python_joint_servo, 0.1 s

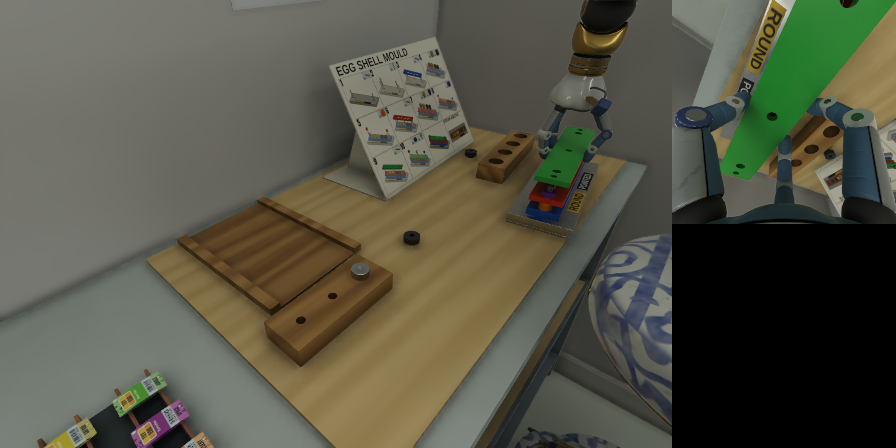R joints 11 30 -36 113 27 43 -70, 387 -276 108, 3 -1 -100, 99 13 3, 63, tips 0 -48 147, 30 19 146, -30 19 146. Torso joints 550. Base. Camera 203 545 425, 60 -58 -55, -72 -69 -5
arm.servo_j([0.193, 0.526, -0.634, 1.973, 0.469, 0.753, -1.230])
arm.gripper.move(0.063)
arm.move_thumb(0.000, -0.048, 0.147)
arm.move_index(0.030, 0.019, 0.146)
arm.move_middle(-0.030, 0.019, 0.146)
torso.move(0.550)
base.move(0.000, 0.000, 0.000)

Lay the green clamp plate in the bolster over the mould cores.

arm.servo_j([0.199, 0.536, -0.626, 1.977, 0.477, 0.740, -1.236])
arm.gripper.move(0.048)
arm.move_thumb(0.000, -0.027, 0.143)
arm.move_index(0.028, 0.005, 0.143)
arm.move_middle(-0.028, 0.006, 0.144)
